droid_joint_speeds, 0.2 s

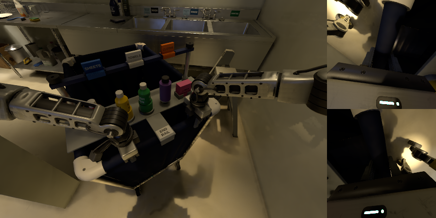R joints 84 23 -109 79 -92 68 -67, 490 -110 5, 0 0 -100, -83 -56 0, 38. L joints 82 42 -113 123 -114 69 31, 324 139 4, 4 0 -100, 83 56 3, 38. Torso joints 455. Base. Head 3 47. Camera 119 3 478, 68 4 -73, 5 -100 0

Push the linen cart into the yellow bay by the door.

[0.00, 0.00, 0.00, 0.01, 0.00, 0.00, 0.01, 1.00, 0.00, 0.03, 0.00, 0.01, -0.01, -0.01, -0.01, 1.00, 0.000, 0.244, 0.004, 0.21, 0.00, 0.00]
